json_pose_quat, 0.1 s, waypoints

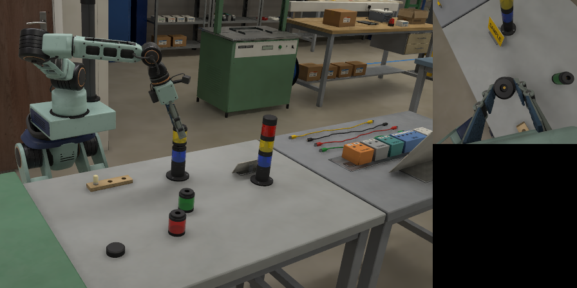R 499 192 182, 15 35 -93, 93 -37 1, 49. Camera 1756 -725 787, -70 61 -39, 63 78 8
{"arm": {"position": [0.499, 0.192, 0.182], "rotation": [0.106, -0.811, -0.552, -0.161], "gripper": 0.049}}

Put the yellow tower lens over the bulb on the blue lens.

{"arm": {"position": [0.499, 0.191, 0.174], "rotation": [0.107, -0.815, -0.546, -0.161], "gripper": 0.039}}
